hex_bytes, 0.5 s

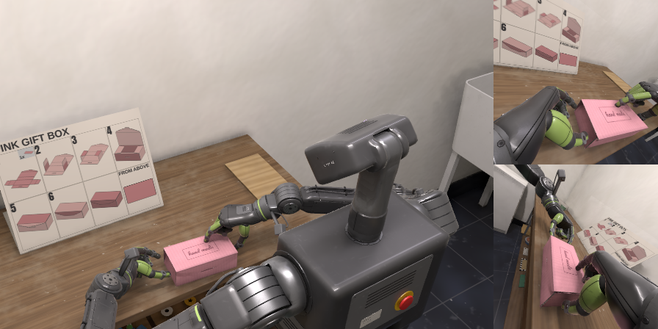R -11 1111 1133, -36 93 -3, -93 -36 -2, 45, tips 15 6 124, 15 88 125, 6 44 74, -10 40 66, -21 39 60. L -164 1118 1051, 74 54 40, 47 0 -88, 34, tips 15 -13 124, 15 -81 125, 6 -44 74, -10 -41 66, -21 -39 60. Base. Camera 1166, 3 60 80, 100 -5 0

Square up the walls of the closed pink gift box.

8008008008008008008928008008008008008008008008008008008008008008008477ED8D7800800800AA88018208018007F3801800800800800800800800800800800800800
